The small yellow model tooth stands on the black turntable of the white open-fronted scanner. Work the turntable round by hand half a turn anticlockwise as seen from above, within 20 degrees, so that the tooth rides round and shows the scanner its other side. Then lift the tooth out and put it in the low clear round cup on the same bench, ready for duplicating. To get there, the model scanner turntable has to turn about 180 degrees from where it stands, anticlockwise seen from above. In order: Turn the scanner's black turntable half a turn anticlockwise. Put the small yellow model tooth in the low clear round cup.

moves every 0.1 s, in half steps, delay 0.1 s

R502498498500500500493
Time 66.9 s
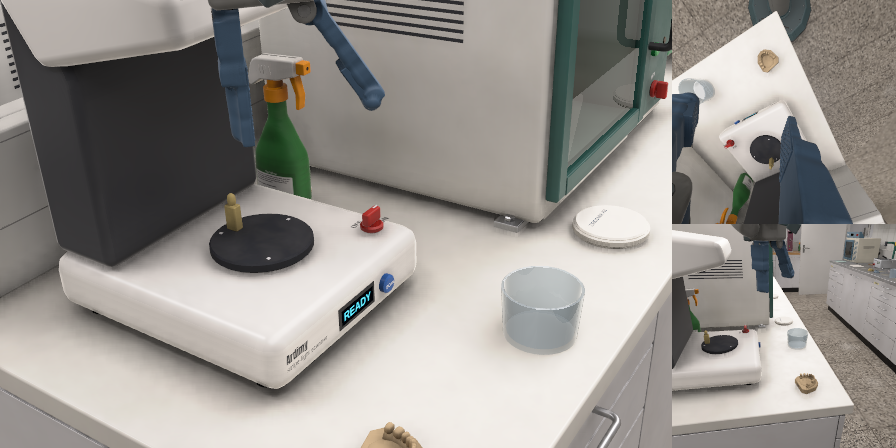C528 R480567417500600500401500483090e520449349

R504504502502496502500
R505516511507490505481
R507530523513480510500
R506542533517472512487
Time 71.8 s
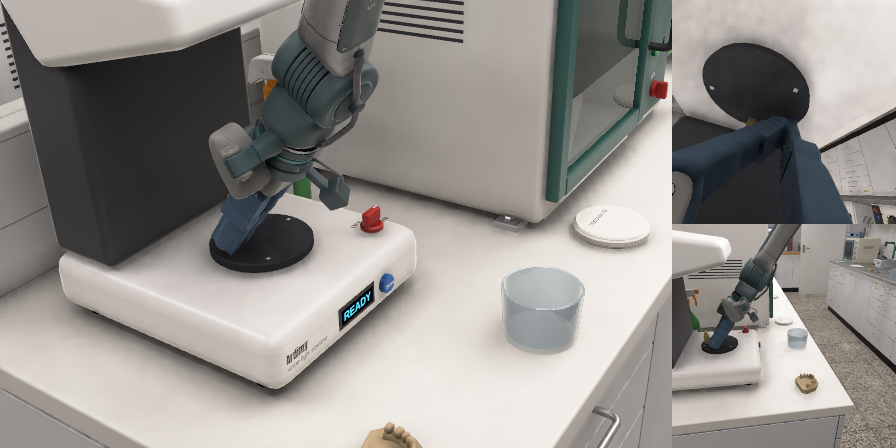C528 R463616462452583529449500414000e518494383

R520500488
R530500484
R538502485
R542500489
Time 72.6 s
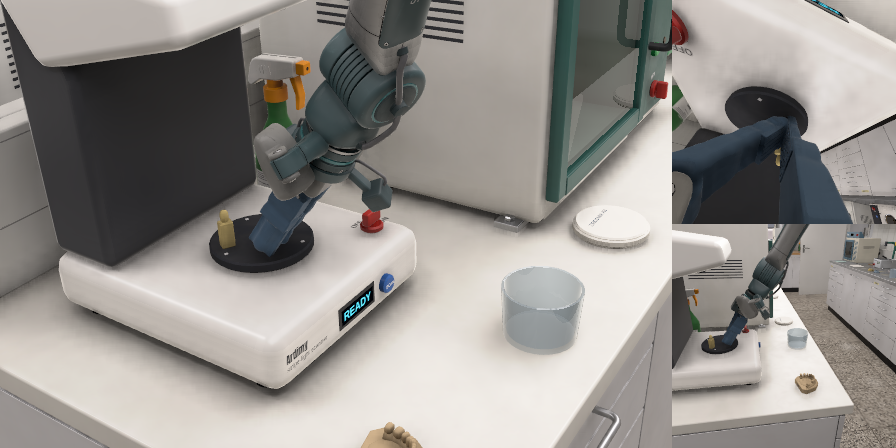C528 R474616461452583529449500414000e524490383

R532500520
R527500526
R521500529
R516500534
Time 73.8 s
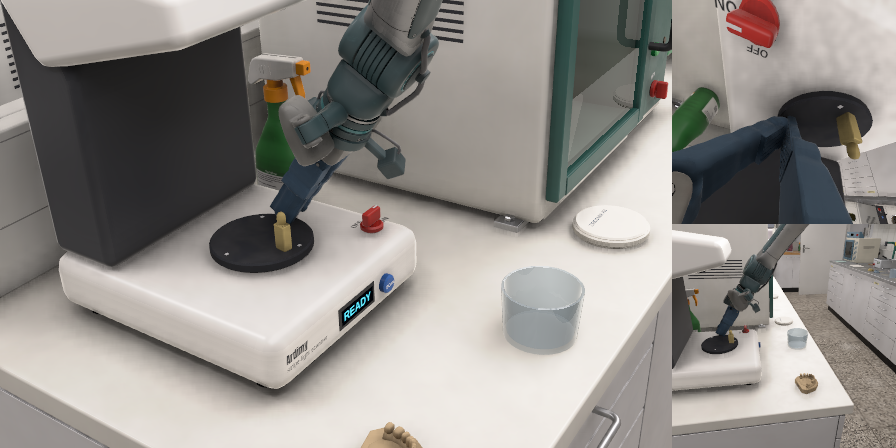C528 R478616479452583528449500414000e529503389

R492498503
hold
hold
hold
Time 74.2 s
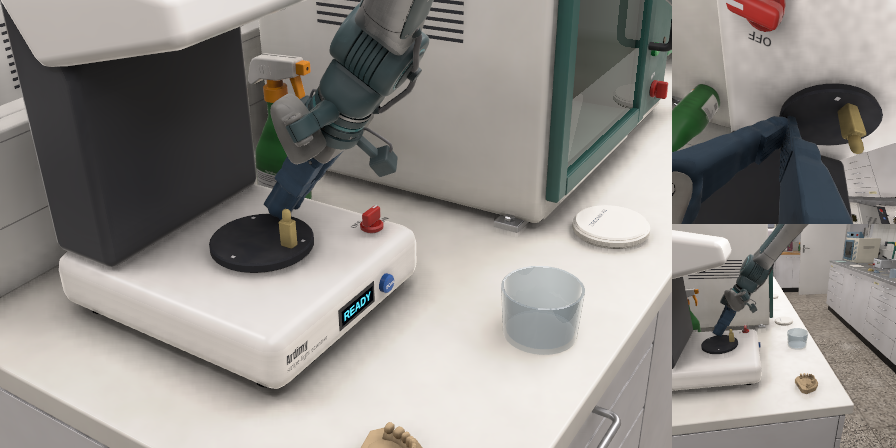C528 R476616480452583529449500414000e528504389

R502486496500500500514
R507468491500500500517
R519442480500500498500
R527426463497502494526
R524438437490504485500
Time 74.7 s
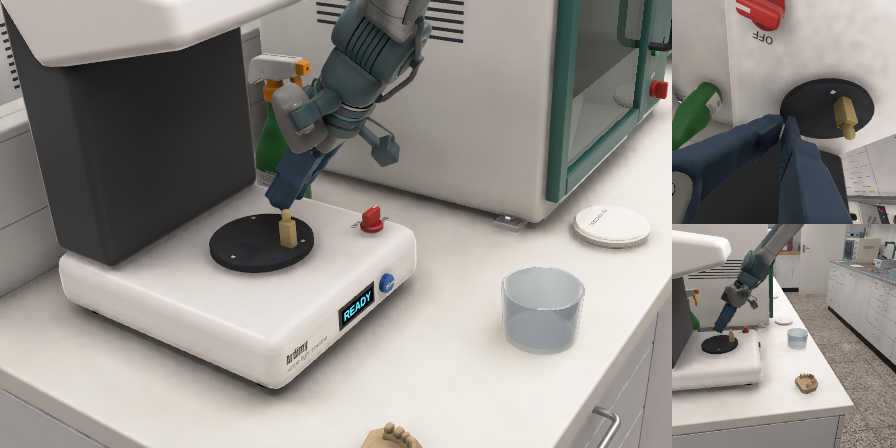C528 R478612479452583529449500414014e528499388

R515460415483506476504
R507482416483506474500
R502488434485506476500
R503496460490504485500
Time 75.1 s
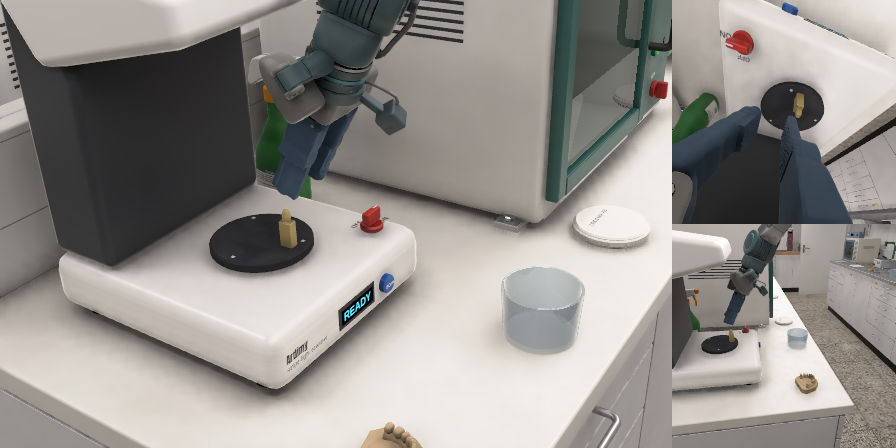C528 R481603463467592522445500416030e525481379

R503496480
hold
hold
hold
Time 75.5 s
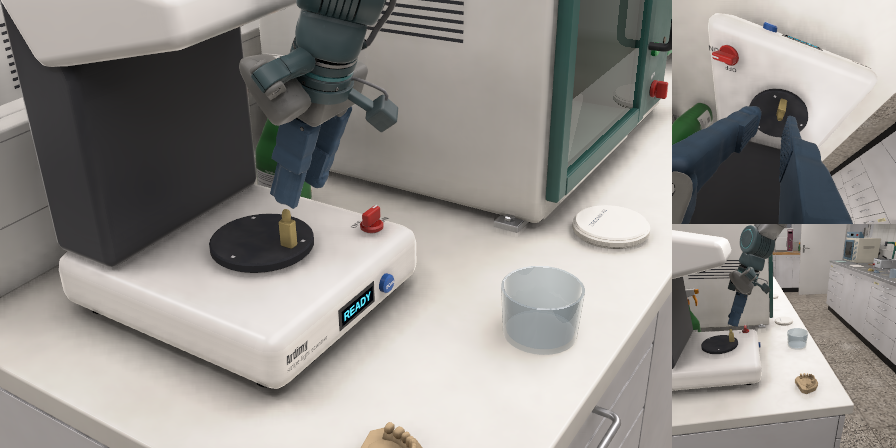C528 R481603460471594520444500417030e524480378

R498510498500500498500
R494524499498500498497
R490538501
R491540505500502500494
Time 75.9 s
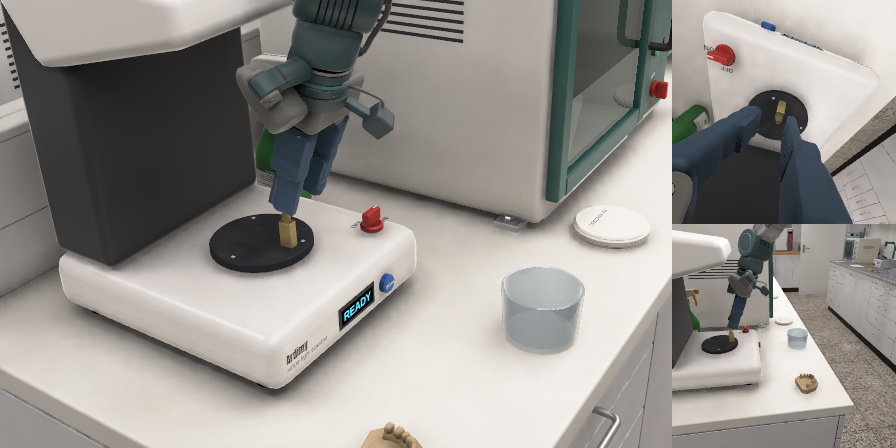C528 R480606460472594519444500417029e523482379

R491536505
R493526505
R496514501
hold
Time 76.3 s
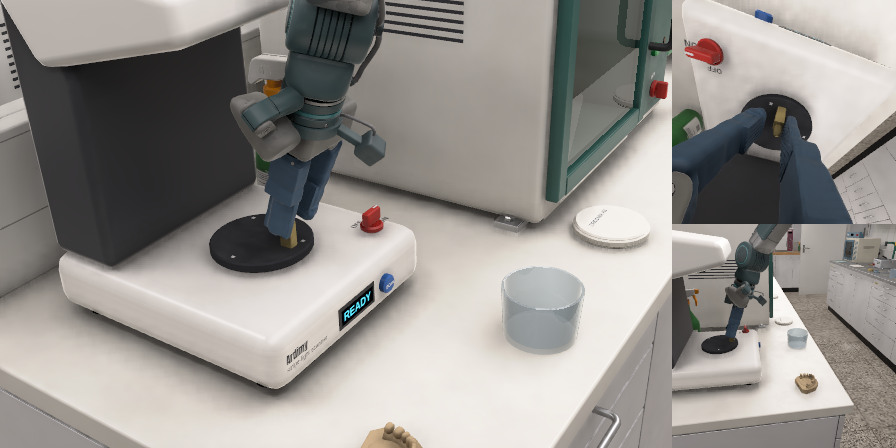C528 R478613462472594519443500418024e521489382

hold
R502496496500500500483
R502498498
hold
hold
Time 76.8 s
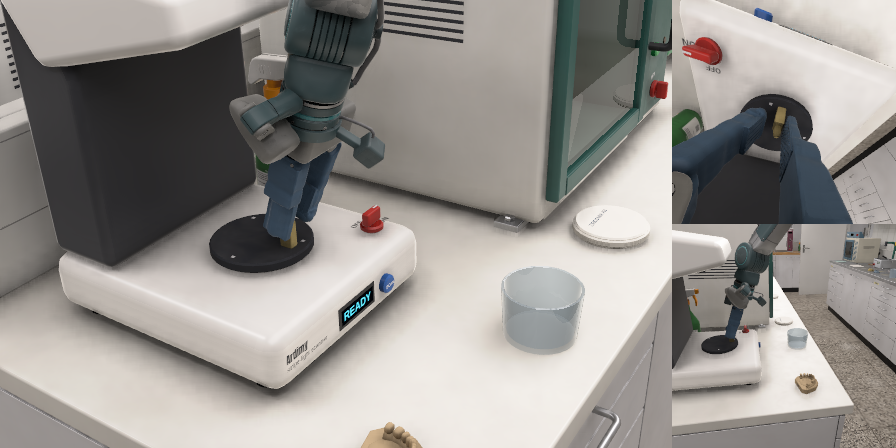C528 R478613462473594519443500418010e521490382

hold
hold
R502496498500500500497
hold
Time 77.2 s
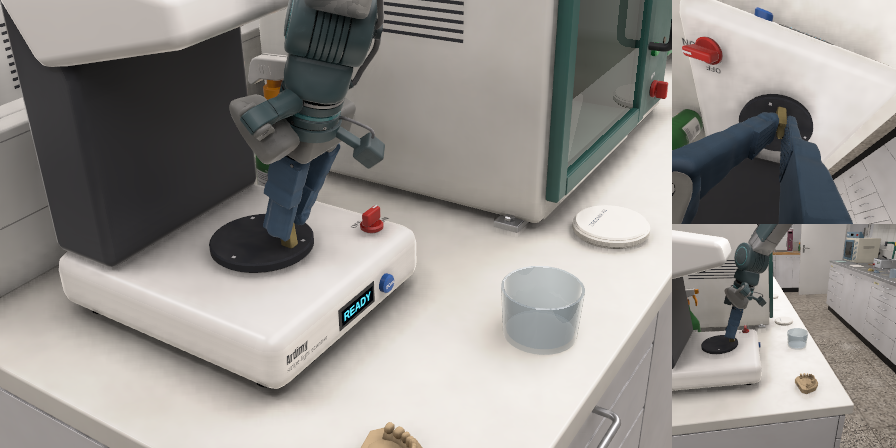C528 R478613462473594519443500418009e521490382

hold
R502498496
R502496496
R507484495
R513472492
R532456486500500502500
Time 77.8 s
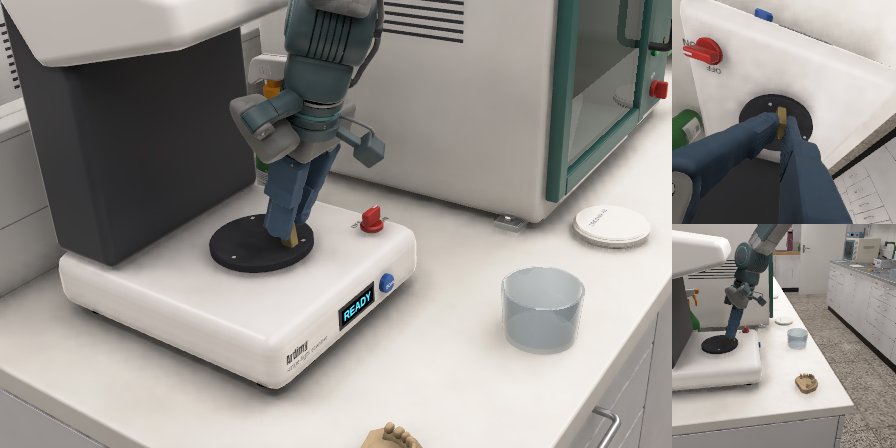C528 R478613461473594519443500418009e521489382

R553450482
R581464480498500502500
R602486477496500501500
R614504476494500503500
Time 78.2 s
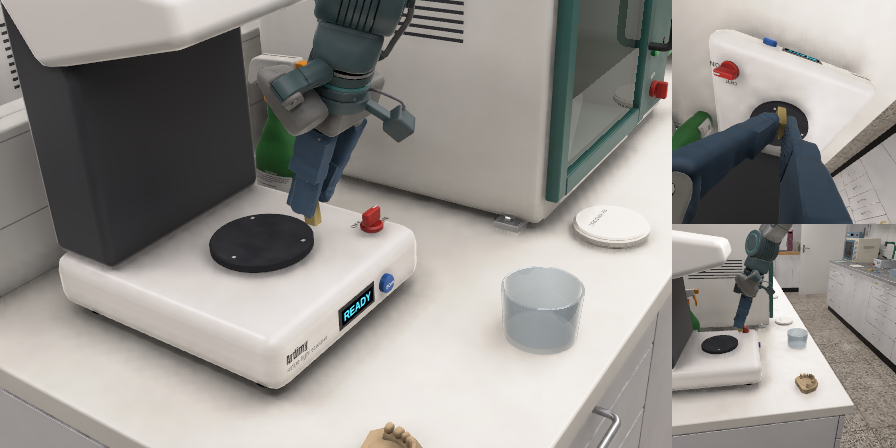C528 R488605458472594519443500418009e527480379

R614508478
R612516476496500503500
R610520476496500501500
R608528475496500501500
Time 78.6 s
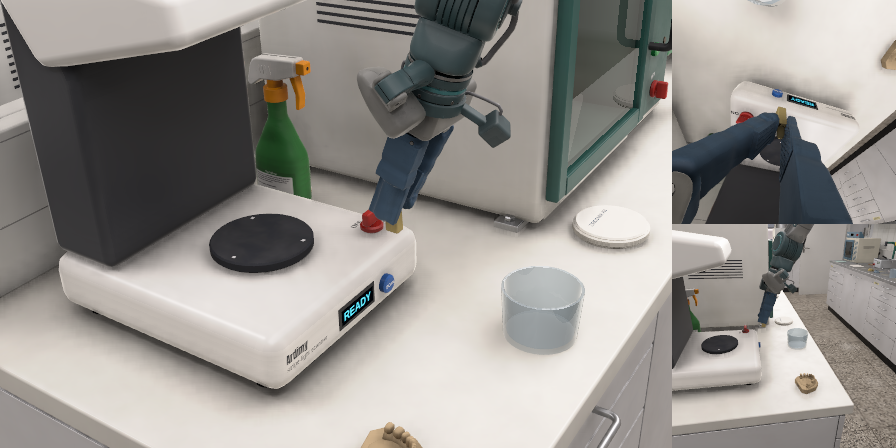C528 R513607453469594516443495418009e543476380

R606532477496500501500
R604534475496500501500
R600530478496500501500
R581524480496500501500
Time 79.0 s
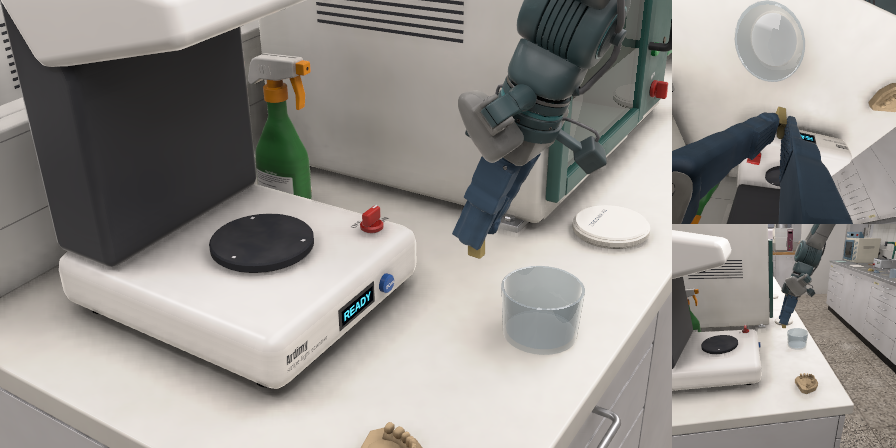C528 R531613450468594514444493418009e553478382

R558518485
R531508492
hold
R501498496
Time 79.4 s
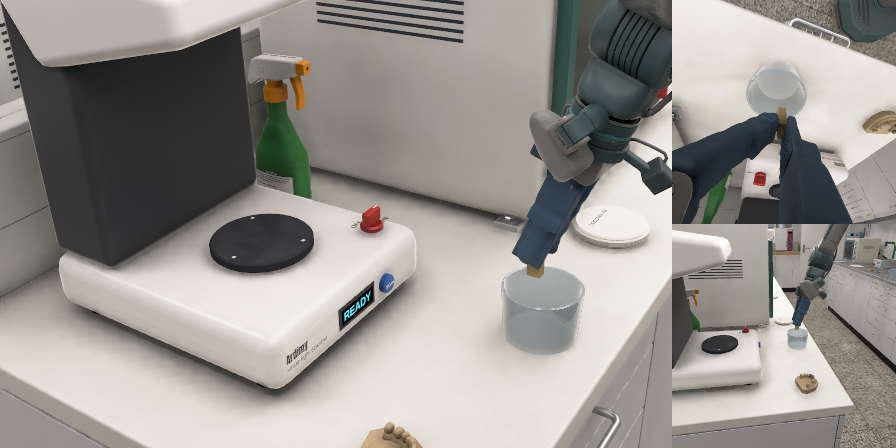C528 R545618447467594512444490418009e561480383

hold
hold
hold
hold
hold
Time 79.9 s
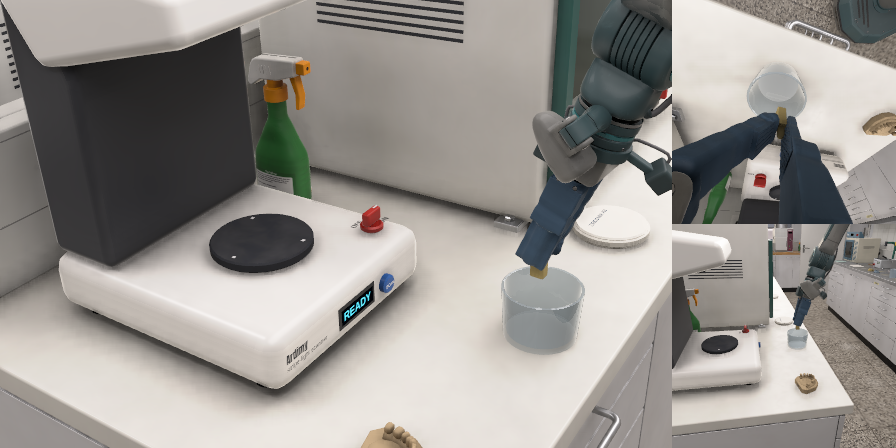C528 R545618447467594512444491418009e562480383

R496498498
R494498497
hold
hold
hold
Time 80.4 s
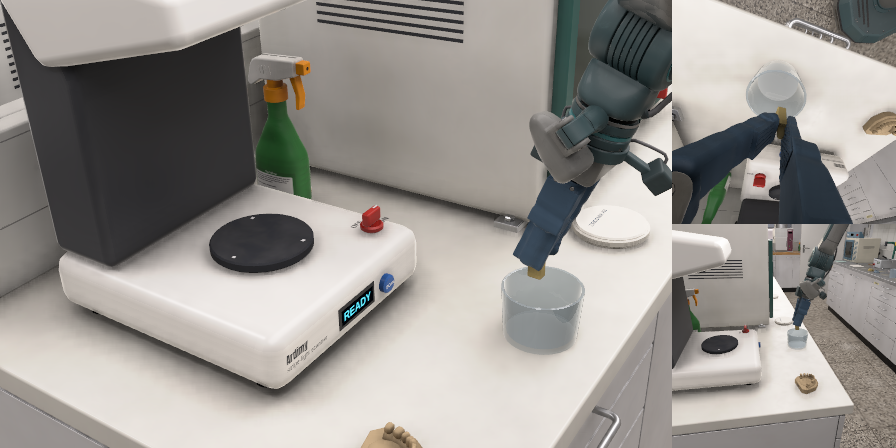C528 R544618447467594512444491418009e561480383

R498510500
R496526501
R494542499500500502500
R496548499
R498550498
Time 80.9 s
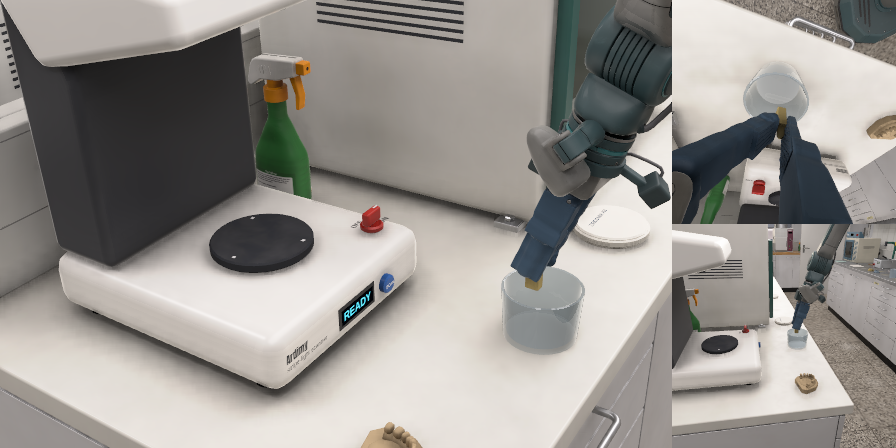C528 R544623447467594512444490418009e561484385

R498546498
R498540498
R499532496
R498520498
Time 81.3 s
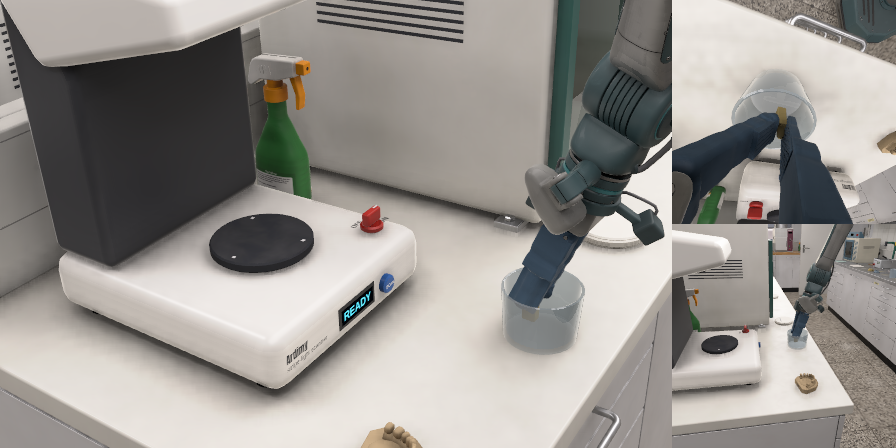C528 R544633447466593511444490418009e562494389

R498510498
hold
hold
R500498498500500500508
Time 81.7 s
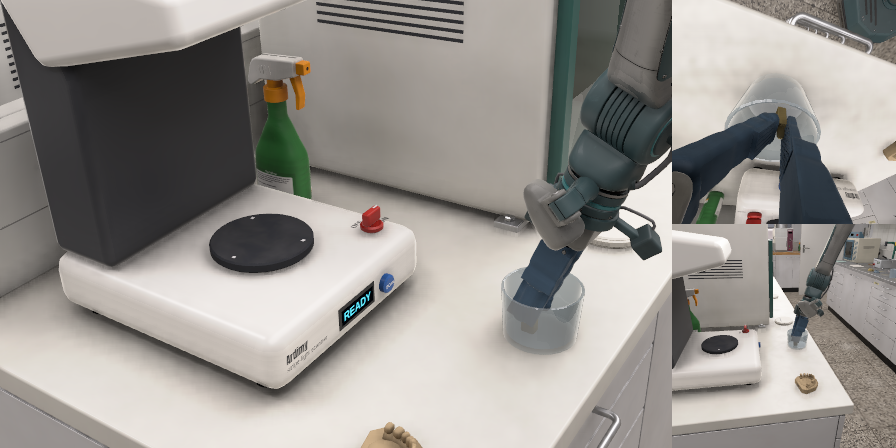C528 R544636447466593512444490418009e562495389

hold
hold
R499498496
R499496496
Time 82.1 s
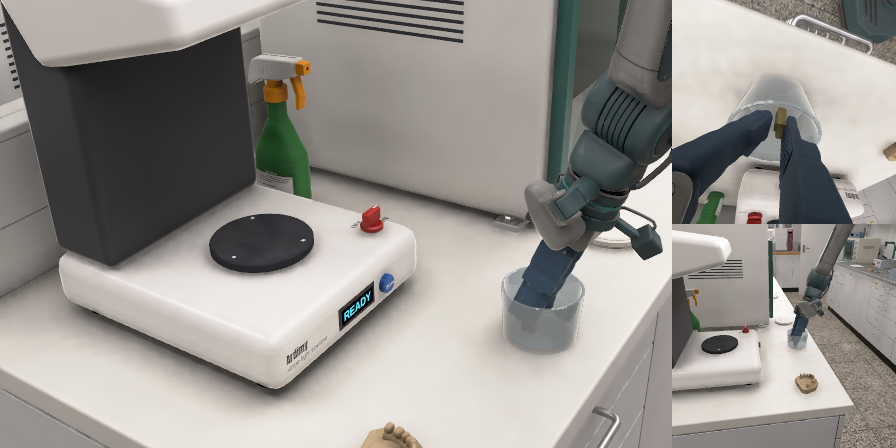C528 R544636448466593512444490418017e562495389

R497486496
R497474496
R497454496
R499436496500500500518
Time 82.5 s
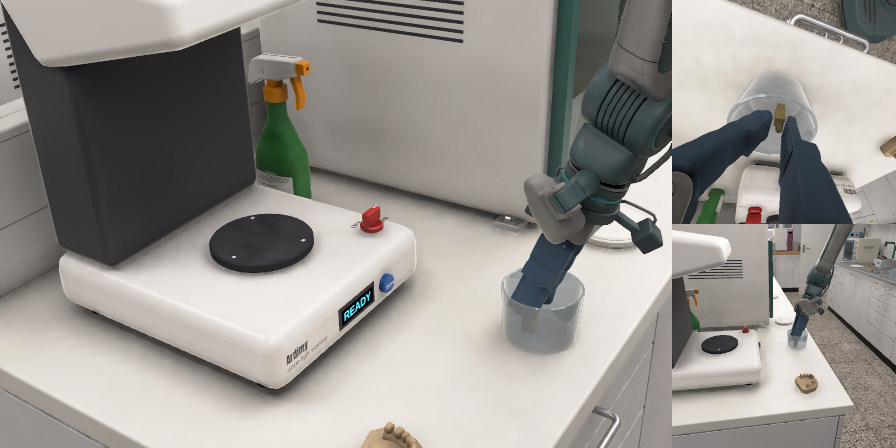C528 R543631447466593512444490418017e561491388

R503418494
R509408491500500500537
R511406489
R511412489500500500509
